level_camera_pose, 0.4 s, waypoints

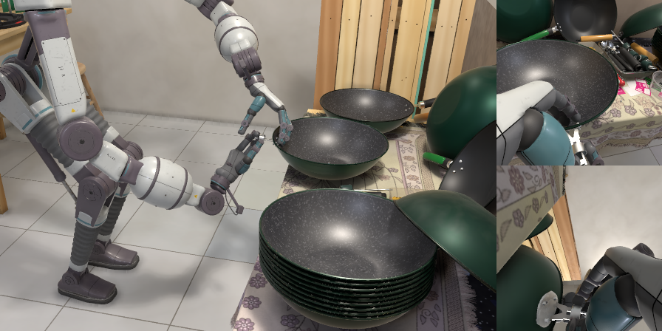R 46 712 1551, 62 -78 -7, 3 -6 100, 17, tips 22 36 153, 28 76 154, 7 70 154. L 57 691 1548, -25 80 -54, -97 -18 18, 108, tips 21 8 153, 30 -118 155, 6 -124 155. Base. Camera 1347, 1 46 89, 100 -2 0
R511678638562422493503494600017t500500500i500500500m500500500 L514673637475580446403482518108t500500500i500500500m500500500 B500500500

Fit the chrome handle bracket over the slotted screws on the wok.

R512678638562422492506494600001t503530489i500477491m500493497 L514673637475580446403482518107t500499500
